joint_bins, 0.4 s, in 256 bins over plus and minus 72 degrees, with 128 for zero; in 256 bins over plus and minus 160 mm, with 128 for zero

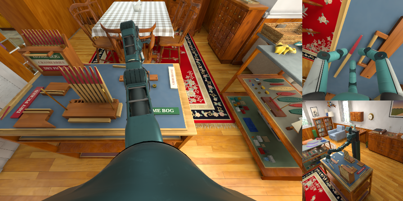R joints -11 77 41 -12 -75 -165, 746 104 929, 8 0 -100, -99 9 -8, 33, tips 0 -25 153, 21 12 152, -22 12 152. Torso joints 470. Base. Camera 103 0 1356, 59 1 -81, 1 -100 0

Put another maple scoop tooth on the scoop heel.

129 126 127 129 128 128 57 128 128 128 128 128 128 128 128 128 128 128 128 128
